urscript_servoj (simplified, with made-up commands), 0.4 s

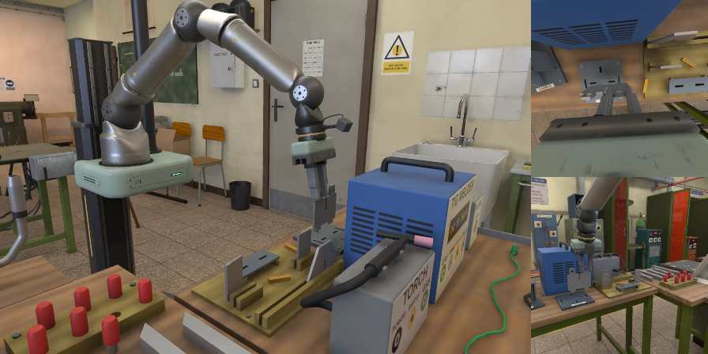R joints -10 47 -1 78 -2 44 11, 695 103 130, 20 0 -98, 0 -100 0, 22. Torso joints 461. Camera 1088 -561 354, -62 75 -24, 77 64 1
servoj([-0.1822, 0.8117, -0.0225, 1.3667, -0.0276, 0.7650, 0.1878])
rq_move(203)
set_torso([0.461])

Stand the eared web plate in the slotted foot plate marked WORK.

servoj([-0.2176, 0.8555, -0.0246, 1.3444, -0.0280, 0.7419, 0.2236])
rq_move(255)
